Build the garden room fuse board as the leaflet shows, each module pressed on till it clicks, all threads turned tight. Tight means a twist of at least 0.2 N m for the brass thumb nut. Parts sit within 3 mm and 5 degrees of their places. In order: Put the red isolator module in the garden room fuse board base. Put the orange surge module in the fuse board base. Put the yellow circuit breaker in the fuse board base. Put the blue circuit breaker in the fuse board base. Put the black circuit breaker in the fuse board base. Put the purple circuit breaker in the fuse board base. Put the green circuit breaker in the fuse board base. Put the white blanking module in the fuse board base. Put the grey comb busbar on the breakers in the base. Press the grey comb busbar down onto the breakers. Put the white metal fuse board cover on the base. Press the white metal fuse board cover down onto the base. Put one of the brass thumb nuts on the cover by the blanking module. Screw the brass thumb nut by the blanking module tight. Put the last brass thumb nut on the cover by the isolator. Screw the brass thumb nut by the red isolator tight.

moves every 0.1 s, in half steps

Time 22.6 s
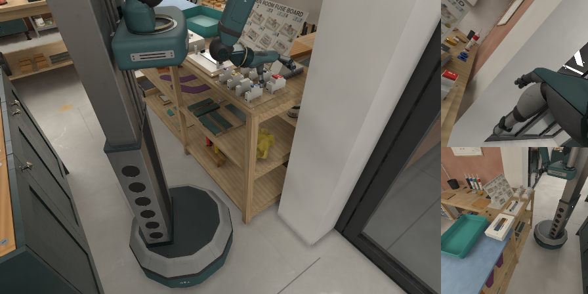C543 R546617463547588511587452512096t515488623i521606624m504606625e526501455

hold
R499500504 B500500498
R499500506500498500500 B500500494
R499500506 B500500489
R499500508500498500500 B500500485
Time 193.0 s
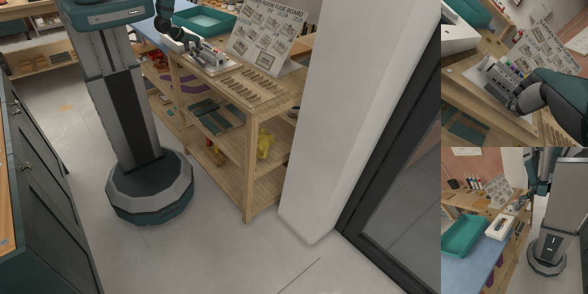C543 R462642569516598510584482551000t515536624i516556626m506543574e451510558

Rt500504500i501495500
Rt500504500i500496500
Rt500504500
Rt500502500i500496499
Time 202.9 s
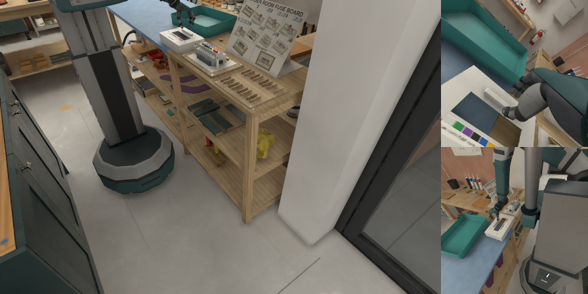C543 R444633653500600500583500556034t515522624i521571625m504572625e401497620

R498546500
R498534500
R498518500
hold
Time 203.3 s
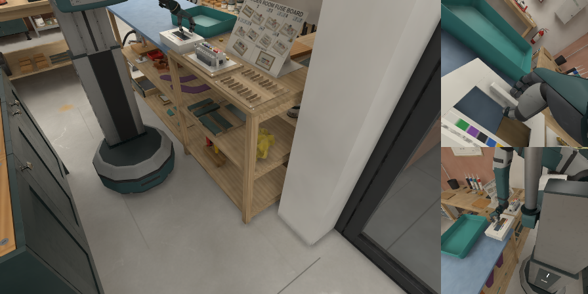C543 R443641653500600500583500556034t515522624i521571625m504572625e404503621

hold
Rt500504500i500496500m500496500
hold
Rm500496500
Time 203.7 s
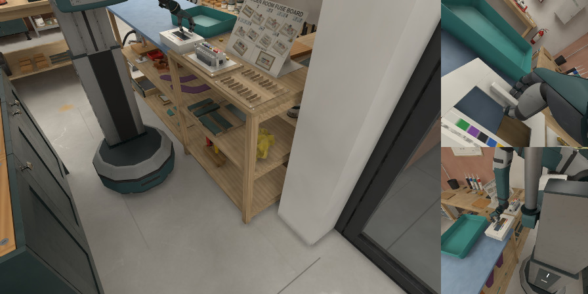C543 R443641653500600500583500556028t516525624i521568625m504568625e404503621

Rt500503500i500496500m500496500
Rt500503500m500496500
Ri500496500m500496500
Rt499503500i501496500m500496500
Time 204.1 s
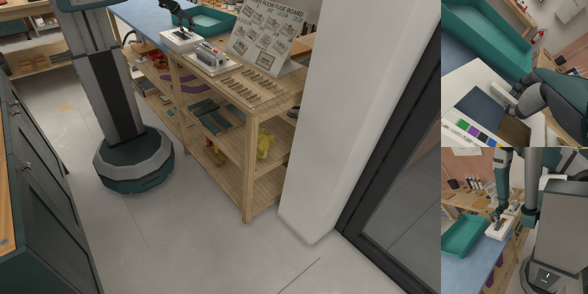C543 R443641653500600500583500556021t516528624i521564625m504564625e404503621

Rt499503500m500496500
Rt500503500i500496500m500496500
Rt500503500i500496500m500501500
Rt500503500i500501500m500501500
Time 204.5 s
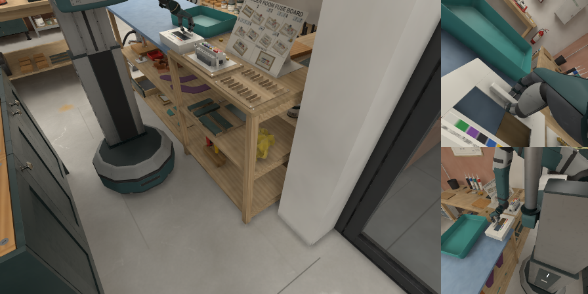C543 R444641653500600500583500556015t515532624i521561625m504562625e404503621

Rt500503500
R500500498t500503500
Rt500503500
Rt500501500
Rt501508498i499494499m500496499
Rt502517493i499488496m500493497
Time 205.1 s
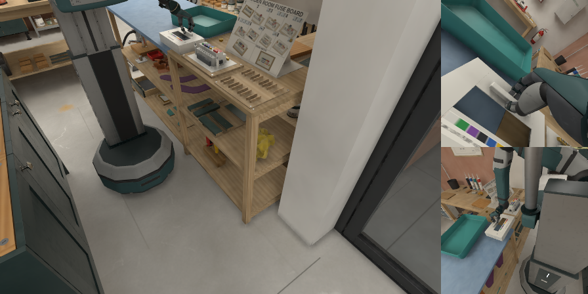C543 R443641653500600500583500556013t515535624i521562625m504563625e404503621

Rt503525489i499483494m500491496
hold
Rm501491497
Rt502523490
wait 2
R498490500498500502500
R498482500495500507500
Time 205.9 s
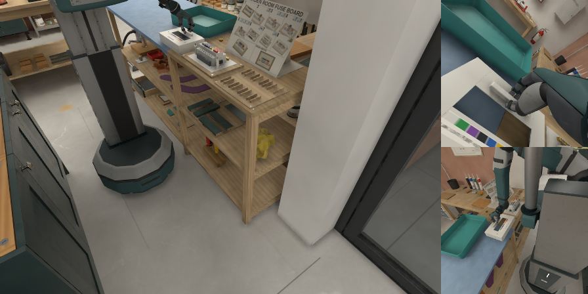C543 R443641653500600500583500556009t516537623i521560625m505561625e404503621

R498470498494500509500
R495460497492500512500
R495448497492500512500
R493440497492500512500
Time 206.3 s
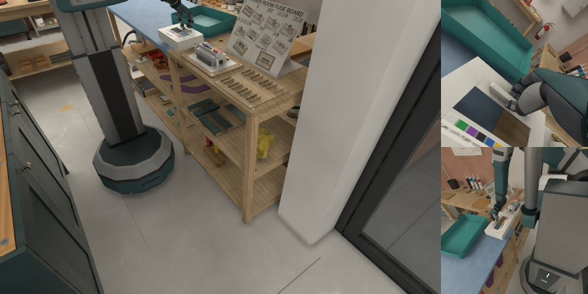C543 R442634652492600495583509556009t516536624i521560625m505560625e401496619

R495428497494500509500
R498422500493498507500
R510422512495498507500
R521434525
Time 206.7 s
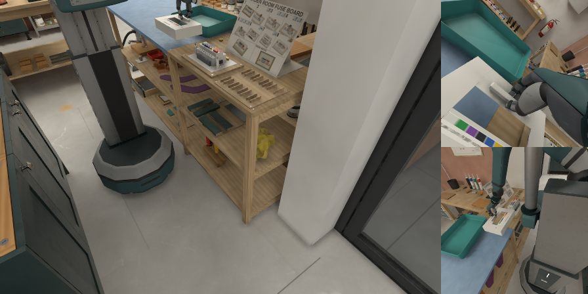C543 R442619653487599491581516556009t515536624i521560625m505560625e394484615

R520458521
hold
hold
R500498500
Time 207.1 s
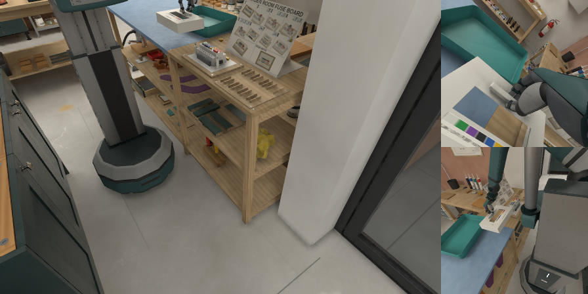C543 R445614655486599491581517556009t515536624i521560625m505560625e393482615

hold
R500498500498498502500 B506500500
B516500500
B528500500
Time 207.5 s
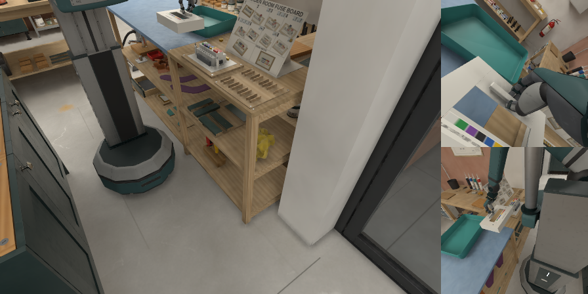C543 R446614654486598490581517556009t516536624i521560625m505560625e394483613

B538500500
B548500500
B556500500
B563500499
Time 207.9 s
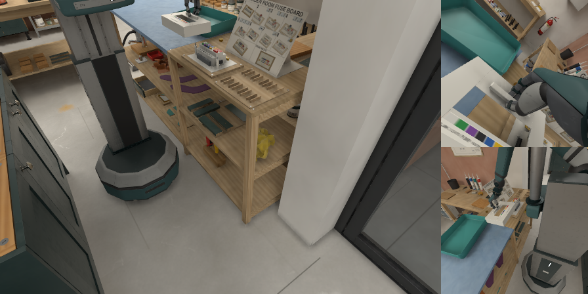C543 R457614638486598490581517556009t516536624i521560625m505560625e405483597

B568500499
B570500499
B570500500
B569500500
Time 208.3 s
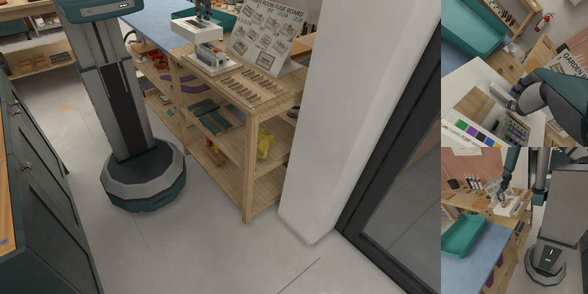C543 R473614614486598490581517556009t516536624i521560625m505560625e421483574

B565500500
B559500500
B551500500
B542500500
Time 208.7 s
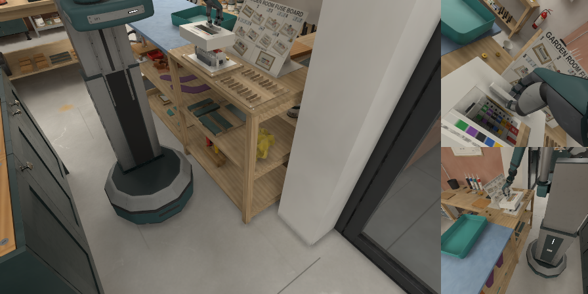C543 R486614596486598490581517556009t516536624i521559625m505560625e435483553

B532500499
B520500499
B509500500
hold
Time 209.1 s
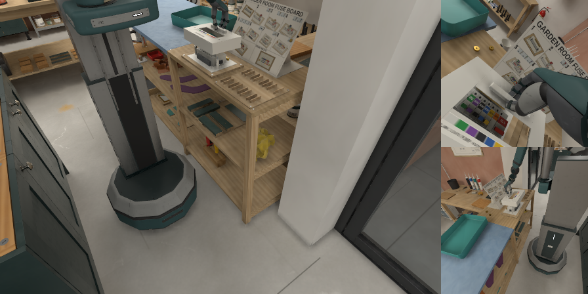C543 R493614586486598490581517556009t516536624i521560625m505560625e440483546

hold
hold
hold
hold
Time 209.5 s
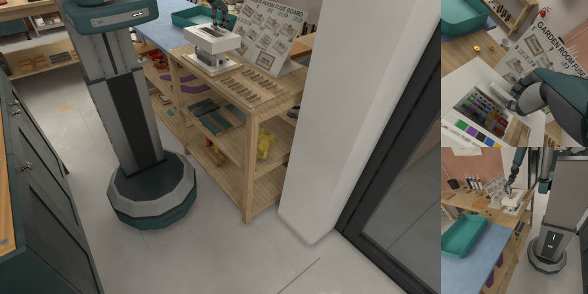C543 R493614586486598490581517556009t516536624i521560625m505560625e440483546

hold
R490526512506502497500
R486556521509504494500
R487570519508504497500
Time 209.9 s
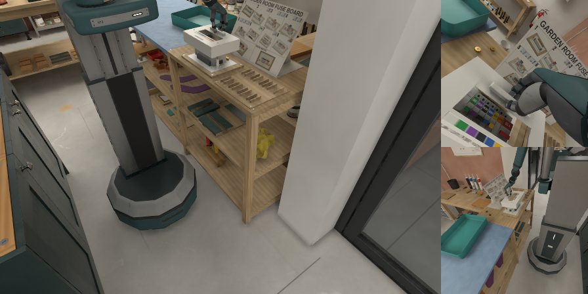C543 R491618588487599493582515556009t516536624i521559625m505560625e442486548

R496562509
R498548500
R498534498
R500516500
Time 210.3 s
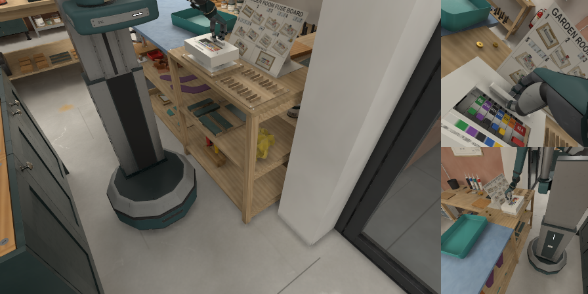C543 R491631589488599495583512555009t516536624i521559625m505560625e446495552

hold
hold
R498498498
R498498498498500502500
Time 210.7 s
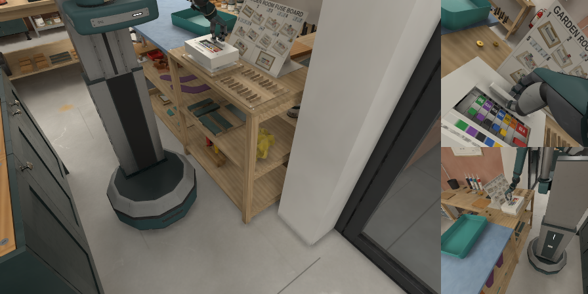C543 R491632590488599495583512555009t516536624i521559625m505560625e447495552

R502504502493500507500
R505508503490498514500
R505512503490500514500
R503510504492500510500
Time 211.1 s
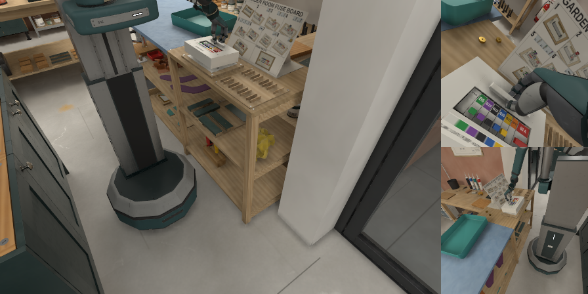C543 R491634590483598491581520555009t516536624i521559625m505560625e447498553

R500506500495500507500
R498504498
R497502496
R495500497500500500500
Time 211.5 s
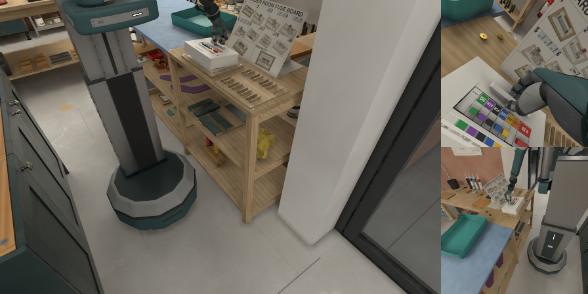C543 R491636590479597488581524554009t516536624i521559625m505560625e448499554

R493498495506500491500
R493496495513500483500
R495496495510500486500
hold
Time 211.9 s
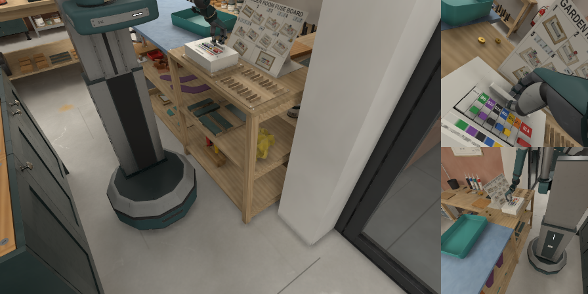C543 R490636589487599494582514555009t516536624i521559625m505560625e448498553

hold
R498498500
hold
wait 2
R498496498
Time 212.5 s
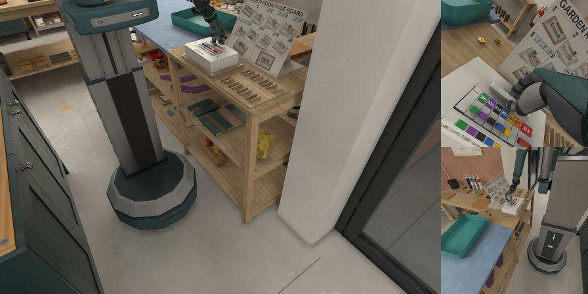C543 R490636589488599495582513555009t516536624i521559625m505560625e448498553

hold
hold
R498502498
R498508498
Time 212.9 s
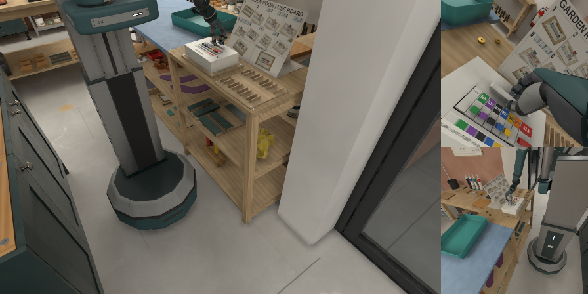C543 R490636589488599495582513555009t516536624i521559625m505560625e448498553

R498510498
R498510498
R496506499
hold
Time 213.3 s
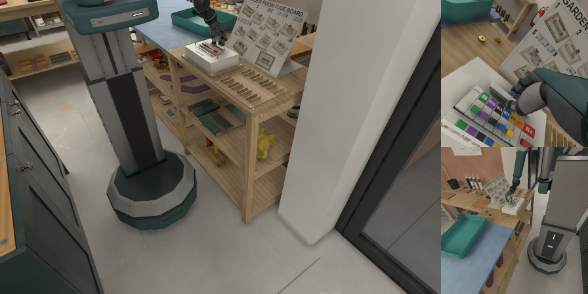C543 R490638589488599495582513555009t516536624i521560625m505560625e448500554

hold
R500496500
hold
Rt503525489i499487495m499492496
